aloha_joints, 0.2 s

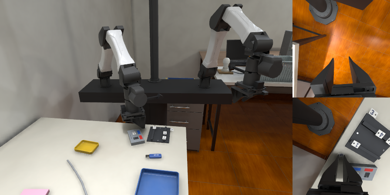R joints 33 41 91 47 90 102, 393 -28 792, 0 1 -100, 93 36 1, 14. L joints -20 15 106 59 90 1, 329 396 898, 0 -1 -100, -36 93 -1, 45. Camera 1102 73 1250, -91 -10 -41, -10 99 -3
[-0.349, 0.259, 1.846, 1.036, 1.564, 0.014, 0.60, 0.582, 0.723, 1.593, 0.816, 1.562, 1.787, 0.19]

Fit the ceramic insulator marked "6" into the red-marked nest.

[-0.349, 0.259, 1.846, 1.036, 1.564, 0.014, 0.60, 0.578, 0.744, 1.556, 0.855, 1.558, 1.782, 0.18]
